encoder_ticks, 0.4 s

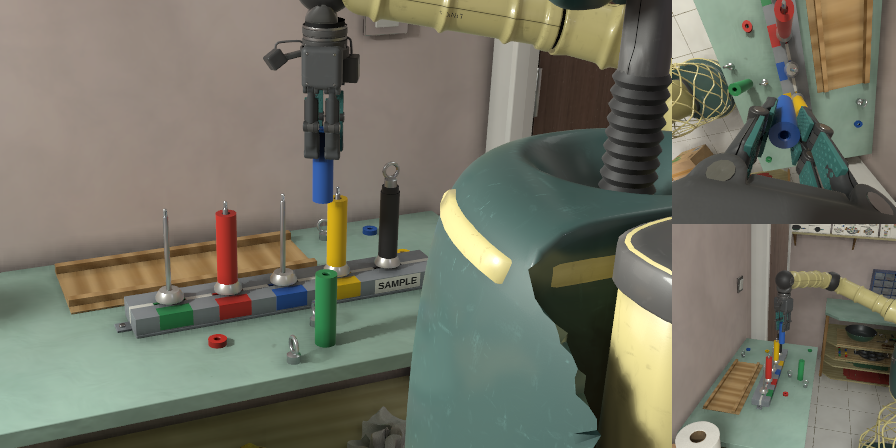R joints 105 29 92 95 104 99 7, 742 -25 265, -1 0 -100, 87 -50 -1, 28. Torso joints 548. Base. Camera -543 506 709, 85 -37 -38, -39 -92 2
3242,2383,3099,3128,3235,3172,2125,28,548,0,0,2048

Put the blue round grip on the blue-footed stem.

3248,2306,3097,3036,3231,3173,2110,0,548,0,0,2048
